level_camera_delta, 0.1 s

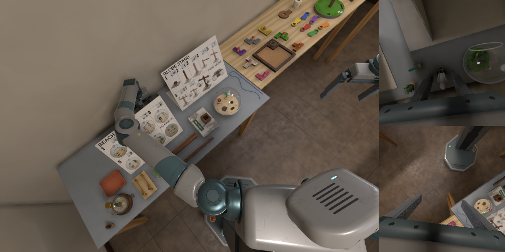R 546 670 371, 0 100 0, -100 0 10, 128. L -392 1063 569, 0 100 0, -83 0 -56, 57. Base. Camera 1898, -8 93 37, 100 9 0

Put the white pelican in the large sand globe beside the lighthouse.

R500500500 L500501499500500500460 B500500500
